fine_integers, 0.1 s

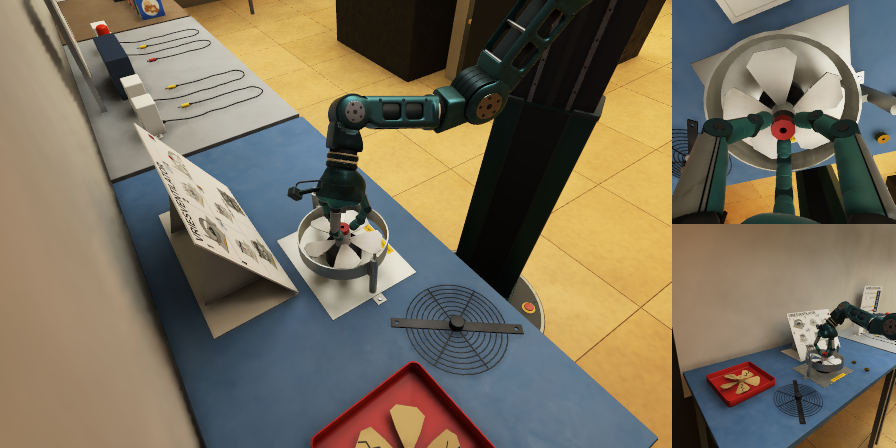R 466 -283 101, -1 0 -100, -96 -28 1, 30, tips 0 -25 152, 20 11 152, -20 11 153. Base. Camera 958 26 717, -58 -38 -72, -52 86 -4
46573,-28257,10082,25053,-18832,-34,3047,0,-2483,15216,1974,1139,15238,-1990,1149,15276,0,0,0

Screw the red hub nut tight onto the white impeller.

46661,-28313,10034,29013,-11825,-7,3317,0,-2381,15212,1920,1137,15237,-1865,1085,15233,-4,1,2
